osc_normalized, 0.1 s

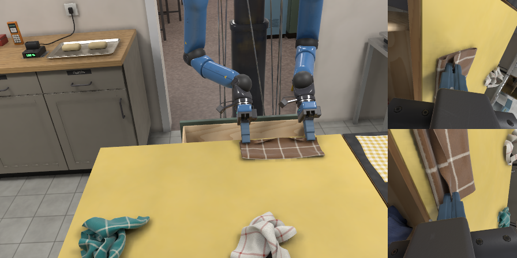R 455 -80 820, 77 -2 -64, 64 -2 77, 2. L 461 149 819, 77 -2 -64, 64 -2 77, 3. Base. Camera 1492 -210 1547, -84 -4 -54, -1 100 -7

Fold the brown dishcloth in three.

[-0.023, 0.006, 0.000, 0.000, 0.000, 0.007, 1.00, -0.027, 0.001, 0.000, 0.001, -0.002, 0.006, 1.00, 0.000, 0.000, 0.000]
